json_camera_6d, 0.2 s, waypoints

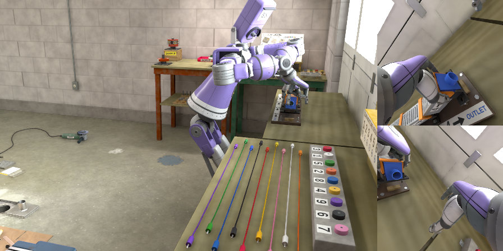R 528 -114 1776, 0 95 31, 98 -7 19, 54, tips 15 -1 124, 15 95 125, 6 43 74, -10 40 66. L 560 -141 1997, 4 88 47, -95 -10 28, 40, tips 15 -10 124, 15 -85 125, 6 -45 63, -10 -43 56. Base. Camera 1499, 0 -95 -31
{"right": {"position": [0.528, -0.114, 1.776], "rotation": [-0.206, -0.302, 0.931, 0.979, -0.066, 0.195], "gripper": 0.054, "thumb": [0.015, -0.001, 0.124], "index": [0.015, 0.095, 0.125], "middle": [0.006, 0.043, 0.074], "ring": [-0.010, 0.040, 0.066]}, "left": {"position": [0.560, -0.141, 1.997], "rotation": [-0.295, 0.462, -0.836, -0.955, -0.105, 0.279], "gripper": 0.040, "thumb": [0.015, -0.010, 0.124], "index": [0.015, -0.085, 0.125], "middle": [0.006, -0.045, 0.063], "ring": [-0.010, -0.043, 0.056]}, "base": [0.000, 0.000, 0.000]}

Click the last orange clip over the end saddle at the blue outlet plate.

{"right": {"position": [0.528, -0.115, 1.776], "rotation": [-0.196, -0.301, 0.933, 0.981, -0.062, 0.186], "gripper": 0.054, "thumb": [0.015, -0.002, 0.124], "index": [0.015, 0.094, 0.125], "middle": [0.006, 0.044, 0.073], "ring": [-0.010, 0.040, 0.066]}, "left": {"position": [0.560, -0.140, 1.997], "rotation": [-0.274, 0.583, -0.765, -0.957, -0.090, 0.274], "gripper": 0.025, "thumb": [0.017, -0.045, 0.116], "index": [0.018, -0.050, 0.119], "middle": [0.006, -0.045, 0.063], "ring": [-0.010, -0.043, 0.056]}, "base": [0.000, 0.000, 0.000]}
